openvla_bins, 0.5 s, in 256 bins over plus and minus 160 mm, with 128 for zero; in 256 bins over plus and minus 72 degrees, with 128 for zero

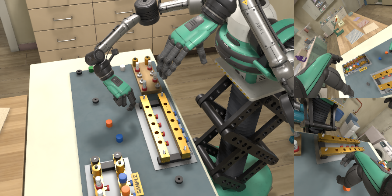R -92 24 1315, 1 76 65, 86 33 -39, 38, tips 15 21 124, 24 74 125, 6 75 125, -10 40 66, -21 39 60. L 89 -83 830, 0 76 65, 94 -22 26, 96, tips 15 12 123, 21 -106 124, 4 -106 125, -13 -107 122, -28 -104 102. Base. Camera 945, 0 -76 -65

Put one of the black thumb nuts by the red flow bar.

86 115 155 128 156 152 113 128 126 128 128 130 128 128 129 128 128 128 128 128 128 128 128 128 128 128 128 128 255 128 128 128 128 128 128 128 128 128 128 128 128 128 128 128 128 128 128
